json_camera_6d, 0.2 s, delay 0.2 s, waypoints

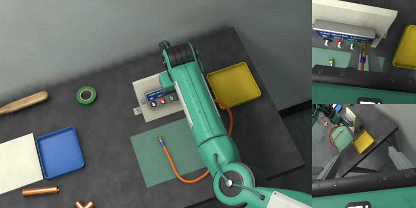R 432 -283 1392, -71 46 53, 16 -62 76, 110. L 73 -27 1519, 6 43 90, 95 -29 8, 20. Camera 1385, -11 -49 -87
{"right": {"position": [0.432, -0.283, 1.392], "rotation": [-0.682, -0.630, -0.371, 0.162, -0.625, 0.764], "gripper": 0.110}, "left": {"position": [0.073, -0.027, 1.519], "rotation": [-0.294, -0.853, 0.432, 0.954, -0.291, 0.076], "gripper": 0.020}}

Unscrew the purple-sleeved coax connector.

{"right": {"position": [0.432, -0.283, 1.392], "rotation": [-0.682, -0.630, -0.371, 0.162, -0.626, 0.763], "gripper": 0.110}, "left": {"position": [0.077, -0.028, 1.519], "rotation": [0.200, -0.835, 0.512, 0.909, 0.353, 0.221], "gripper": 0.020}}
